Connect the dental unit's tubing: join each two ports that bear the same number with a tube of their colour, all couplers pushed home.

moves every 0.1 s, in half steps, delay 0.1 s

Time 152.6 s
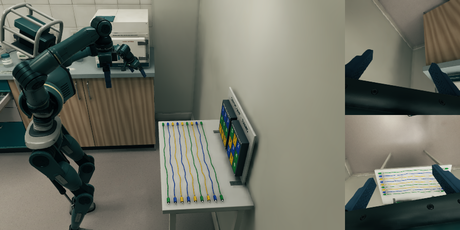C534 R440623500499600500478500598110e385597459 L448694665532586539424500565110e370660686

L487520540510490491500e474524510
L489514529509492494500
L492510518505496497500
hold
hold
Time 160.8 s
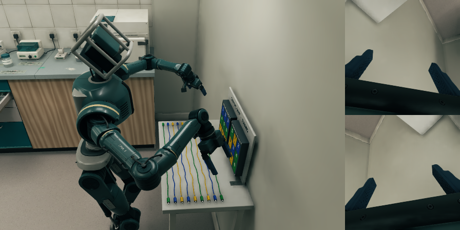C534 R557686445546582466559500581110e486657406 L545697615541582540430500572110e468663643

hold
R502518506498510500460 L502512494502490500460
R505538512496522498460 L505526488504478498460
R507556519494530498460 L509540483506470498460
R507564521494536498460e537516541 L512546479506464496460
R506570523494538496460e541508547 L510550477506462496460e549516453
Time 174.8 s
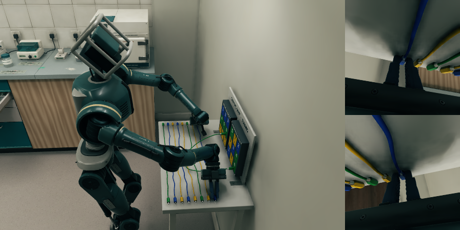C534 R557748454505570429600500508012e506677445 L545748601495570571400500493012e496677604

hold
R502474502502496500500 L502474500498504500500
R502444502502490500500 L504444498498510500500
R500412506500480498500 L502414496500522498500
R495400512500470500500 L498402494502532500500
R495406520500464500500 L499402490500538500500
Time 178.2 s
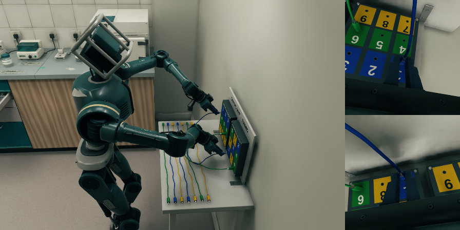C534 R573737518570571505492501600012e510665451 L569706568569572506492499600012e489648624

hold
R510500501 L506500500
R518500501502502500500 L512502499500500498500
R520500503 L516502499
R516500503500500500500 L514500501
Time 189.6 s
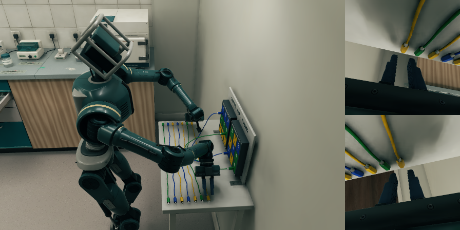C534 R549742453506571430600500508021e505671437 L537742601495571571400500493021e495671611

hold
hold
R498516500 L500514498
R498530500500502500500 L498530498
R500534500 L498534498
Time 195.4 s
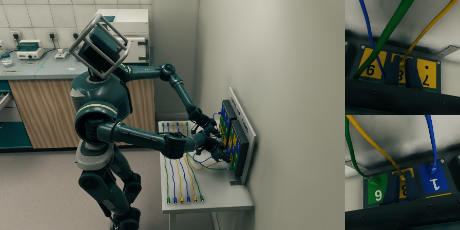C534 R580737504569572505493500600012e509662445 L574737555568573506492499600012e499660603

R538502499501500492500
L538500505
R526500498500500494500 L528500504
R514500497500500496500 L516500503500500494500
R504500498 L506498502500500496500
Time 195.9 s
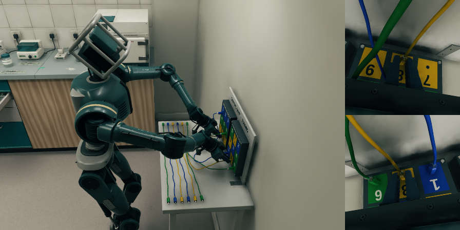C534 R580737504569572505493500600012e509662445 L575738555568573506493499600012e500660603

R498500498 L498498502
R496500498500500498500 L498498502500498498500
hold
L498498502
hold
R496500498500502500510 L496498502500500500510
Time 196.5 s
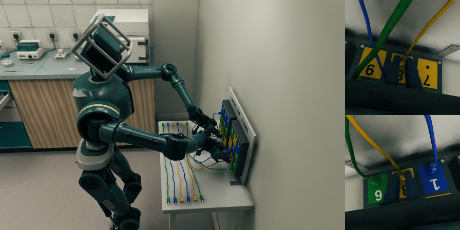C534 R580737504570571505493500600012e509661443 L575738555569572506493499600012e499660604

R496500498500502500509 L496498502500500500509
hold
L500502500
R498498500 L498498500
R480484499 L478482498
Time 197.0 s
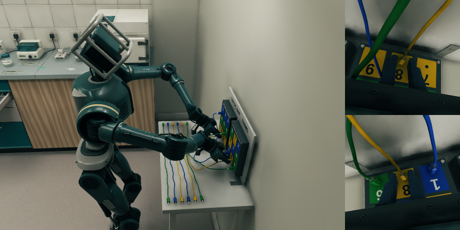C534 R579737504570571505493500600021e509662443 L575737555569572505493499600021e499660604

R460470495 L458460497
R441462488500508500500 L438438494
R429464477500516500500 L424430497500496500500
R432472467500526500500 L423446508500484500500
R439484457500534502500e495490486 L432470525500472500500
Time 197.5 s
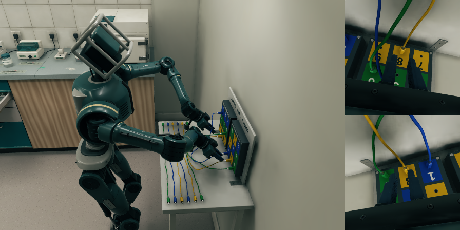C534 R568730501571571501499500600021e507657437 L563726554569572506492499600021e497652611

R447488452498536502500e497488492 L443486536500464500500e495490508
R452486448498538500500e495494486 L451490545500460500500
R456482445500538500500e493496483 L454488549500458500500
R462482445500538500500 L456488551500458500500
R468478444500536500500 L462488553500460500500
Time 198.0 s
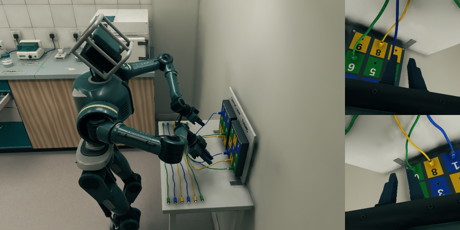C534 R554725489567571479530500595021e506655432 L547720564564572527462499592021e495649615

R470480444500536502500 L466488556500460500500
R474480444500536502500 L468488556500460500500
R478484446498536500500 L470490554502460500500
R482488447498536500500 L474494554502460500500
R484494449500538500500 L476498554500460500500
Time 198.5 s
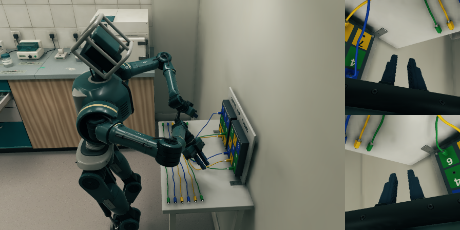C534 R546720474556571458560500580021e503654428 L538717578550571549431499572021e493649618

R486502451500538500500 L478506553500460500500
R489508453500536500500 L480512551500460500500
R491516457500536500500 L485522545500460500500
R493526461500536500500 L487532541500460500500
R494538468500536500500e507514513 L487542535500460500500e503522492
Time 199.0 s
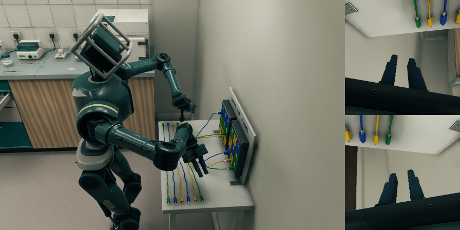C534 R542720461539571442583500556021e502656425 L532719592529571564409500542021e491652621

R496548472500536500500e511510521 L490552531500460500500e511512485
R497560480500536500500e512524525 L492566524500460500500e512526477
R497572486500534500500 L495578518500462500500e512546475
R499568492500528502500 L495576510500468500500e510548475
R498552496500520500500 L498560506500478500500
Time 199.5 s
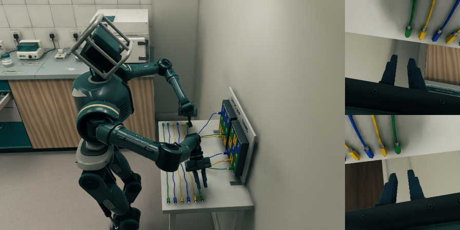C534 R541734454518571432597500526021e504662430 L530734599504571571400500507021e493660617

R498528498 L498532502500488500500
L498510500
R500500500500500500500
hold
hold
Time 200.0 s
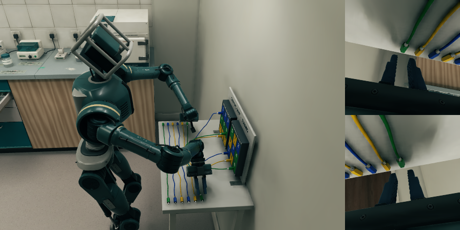C534 R541742454512571430599500517021e504667433 L529742600497570571400500496021e494665614

R502514502 L502514498500506500500
R504528502 L502528496500508500500
R502534500 L500534498500506500500
R500530500 L500530500
R500516500 L500516500
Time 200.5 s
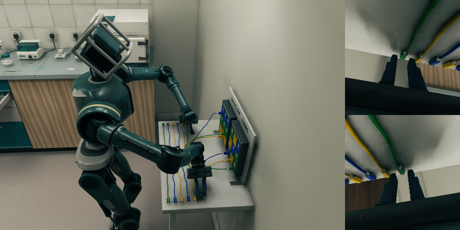C534 R541746454512571430599500517021e505670435 L530747600499570571400500500021e494668613

R500506500
hold
R500502500502500500479 L500502500498500500479
hold
hold
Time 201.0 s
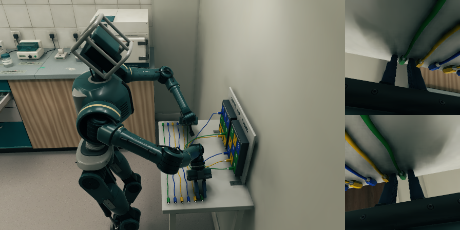C534 R541748454511571430599500516016e505671435 L529748600500571571400500500013e494669612

R504502500500500500500
hold
hold
hold
R502476500500496500500 L502476500500504500500
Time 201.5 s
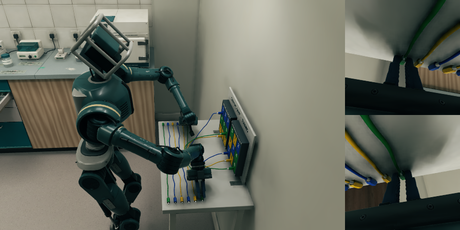C534 R541748454511571430599500516012e505671435 L529748600500571571400500500012e494669612

R502446500500490500500 L502446498500510500500
R502418502500482500500 L502416496500520500500
R500404506500472500500 L502404494502530500500
R503404512500466500500 L507406490502534500500
R503414514498464500500 L507414486502536500500
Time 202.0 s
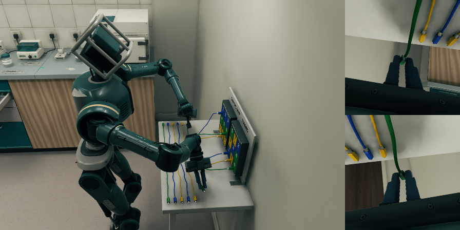C534 R542728456525571435593500536012e503658427 L530728598514571569402500520012e492655619

R505432518498464500500 L511430483500538500500
R506446525500462500500 L512446479500538500500
R510460529500462500500 L516462473500538500500
R512472531500462500500 L518472469500538502500
R516486533500464500500 L522484468500538502500
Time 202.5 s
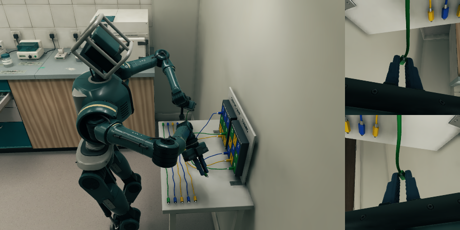C534 R544715461544571445578500563012e501650423 L534716593535571561413500550012e490647623

R517492537500464500500 L524492468500538500500
R521500540500462500500 L529500466500536500500
R525506540500462500500 L533506464500536500500
R529512540500462500500 L537512463500538500500
R535516541500462500500 L541516463500540500500
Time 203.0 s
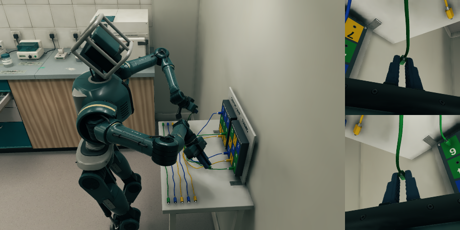C534 R549715471560571463552501585012e500648423 L541715584553572546435499576012e489644623

R539518541500462500500 L545518463500538500500
R543520541500462500500 L549518465500538500500
R549518540500462500500 L555518466500538500500
R555516540502464500500 L558516468500538500500
R561514539502464500500e507500513 L564512471500538500500
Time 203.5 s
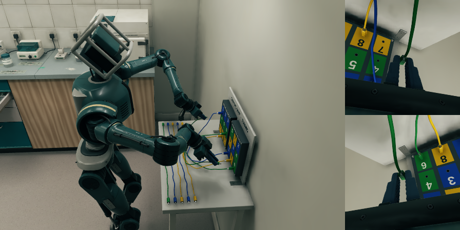C534 R561719482568571485520501598012e501649425 L554720574565572525465499594012e491646621

R564510535500464498500e509496517 L566508475500536500500
R558504526500470498500e505496510 L558506480500530500500
R543502519502478500500 L543502487500522500500
R523498510502488500500 L525500494498512500500
R508498503500496500500 L508498497
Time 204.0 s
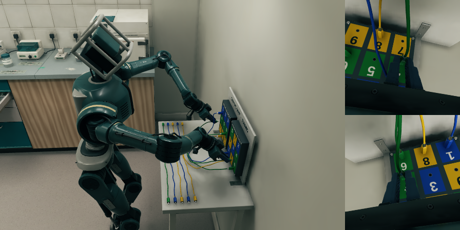C534 R575721490570571505493500600012e503649428 L569722569569572506492499600012e492647619

hold
hold
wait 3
R498502500
hold
hold
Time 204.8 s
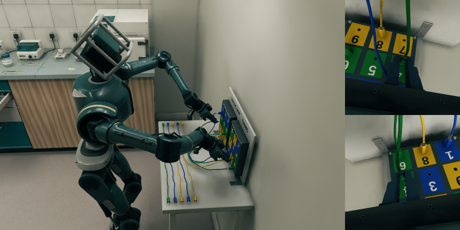C534 R575722490570571505493500600012e503649428 L569722569569572506492500600012e492647619

hold
R510500501 L508502501
R520500501500498500500 L516504501502502500500
R520500501 L518504501
R516500501 L516502501
R514500501 L514500501
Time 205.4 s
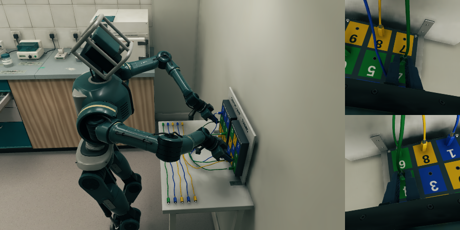C534 R578722490570571505492500600012e504650429 L571722569569572506493499600012e493648618

R516500503500500498500 L518500503
R526500500 L528500504500498498500
R534500500500500496500 L536500503500498496500
R540500501 L542500505500500494500
R544500501500500494500 L546500505e507504488
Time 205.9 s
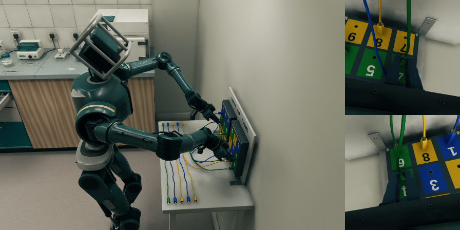C534 R580722490569572505492500600012e505650431 L573722569568573506492499600012e494648616

R542500501 L546500505e509500485
R540500501501500492500 L540500503
hold
R538500501 L538500503
R528500500500500494500 L528500504
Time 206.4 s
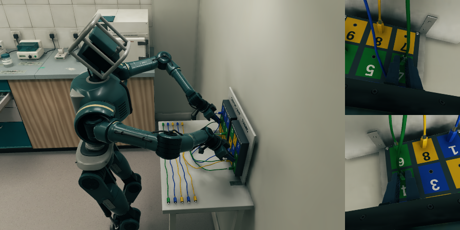C534 R581722490569572505492501600012e505650432 L574722569568573506493498600012e495647614

R516500499 L516500503498500494500
R506500498500500496500 L506500502498500496500
R498500498 L498500500
R498500498 L498500500
R498500498
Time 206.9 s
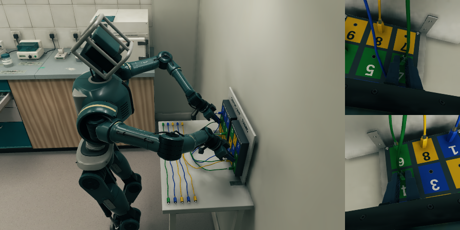C534 R581722490570571505492501600012e505650431 L574722569569572506493499600012e494647616

hold
hold
R496500498500500500510 L498500502500500500510
R496500498500500500509 L498500502500500500509
hold
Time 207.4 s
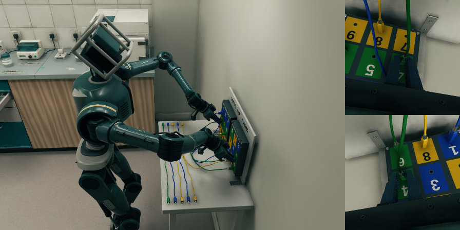C534 R580722490570571505492501600021e505650430 L574722569570572505493499600017e494647616

hold
R490492499 L490490497
R470476498 L468472496
R448470492500508500500 L446452496500498500500
R431476481500522500500 L428438501500494500500
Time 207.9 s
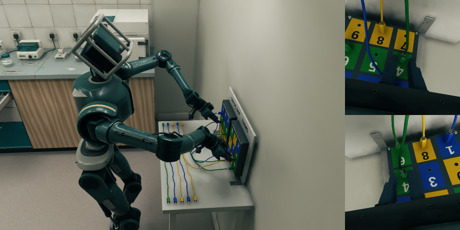C534 R576719489570571505493501600021e503649428 L569719569570572506493499600021e492646618

R428488473500532500500 L423450506500484500500
R432494467500536500500 L429476517500472500500
R438498463500536502500 L438496524500464502500
R443498462500538502500 L446502530500460500500e502494496
R447496460500538500500 L448502532500460500500
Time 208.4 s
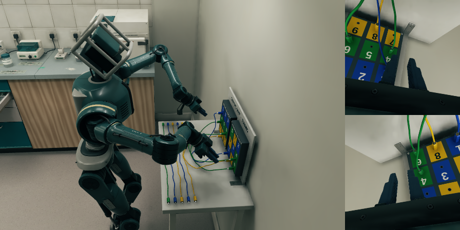C534 R558715482569571485522500598021e501647424 L551710572567572520472499596021e488640624

R451494460500538500500 L449504534500460500500
R455496461500538500500e502496504 L451506535500460500500
R459498461498538502500 L455506537500460500500
R463498461498536502500 L457506537500460500500
R465502459500536500500 L459510537500460500500
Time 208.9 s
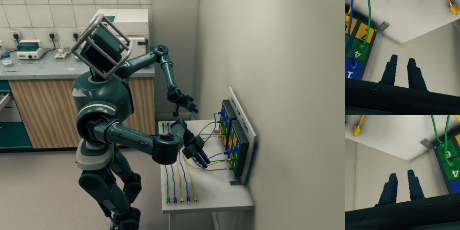C534 R546714471559571462554501584021e501647423 L538711582556571543439499579021e488640623

R469506460500538500500 L463512537500460500500
R473510462500538500500 L467516536500460502500
R476514466500538500500 L469522536500460502500
R478520468500536500500 L471528534500462500500
R482526471500536500500 L474532530500462498500
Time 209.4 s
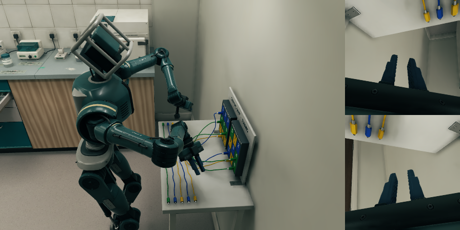C534 R538717460542571443581500559021e501651423 L528716592534571561413499549021e489645623

R484534471500538500500 L476538528500460500500
R486542475500538502500e511512517 L480546525500460500500
R489552479500536502500e513508521 L484554523500460500500
R493558483500536500500 L487564517500462500500
R493570487500536500500 L489574513500462500500e511544481
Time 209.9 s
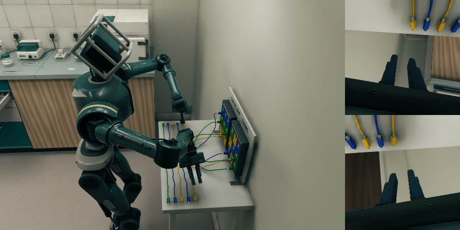C534 R535727454522571433595501532021e502654426 L524727598513571570402500518021e491653622

R495570492502532500500 L491572507500466500500
R496560496502526500500 L494562506500472500500
R498540498500516500500 L498542502498482500500
L500518500
hold
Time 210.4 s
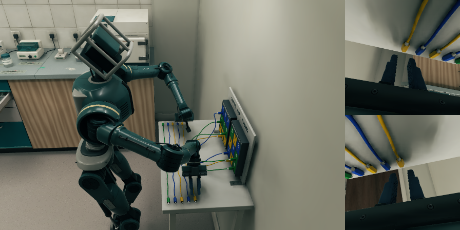C534 R534742453506571429600501509021e504664432 L522742600495571571400500493021e493664617

hold
R500500500
R500508500 L500508500
R500522498 L498522498
R500532498 L498532496
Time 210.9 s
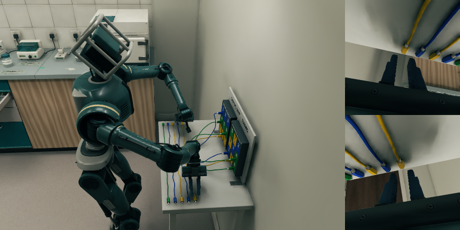C534 R534743453506571430600501509021e504665432 L522743600495571570400500494021e493664616

R500532498 L500530498
R500524498 L500522500
hold
hold
hold
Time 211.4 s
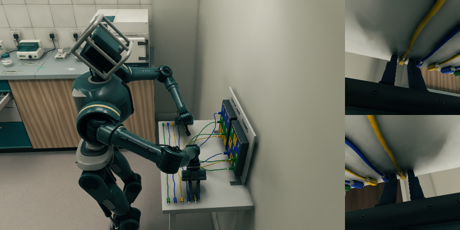C534 R534748452506571429600500509021e504668433 L522748599495571571400500494021e493668615

R500504502502500500479 L500502500500500500479
hold
hold
R502504500
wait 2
R504474500502494498500 L502474500498506498500
